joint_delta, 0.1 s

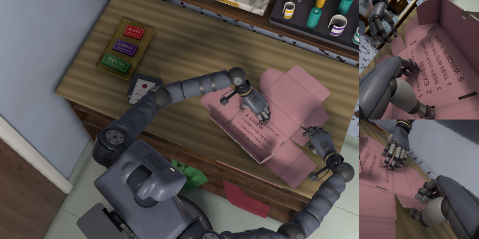R joints 57 29 -46 47 116 -63 -80, 681 -174 43, 17 44 -88, 32 82 47, 22, tips 18 33 123, 21 70 126, 4 70 125, -12 71 122, -27 72 109. L joints 57 19 -50 65 79 -73 -53, 611 60 15, 2 -1 -100, -14 99 -1, 93, tips 15 7 124, 21 -97 125, 4 -103 124, -12 -99 122, -28 -99 105. Torso joints 621. Base. Camera -53 -334 1749, 23 31 -92, 74 -67 -4

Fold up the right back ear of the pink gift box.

R499483505462501493472509t497491501i500500500l500500500 L490493494475498506481485t500490502i500502501m501504501r500499500l500500500 T499 B500500500
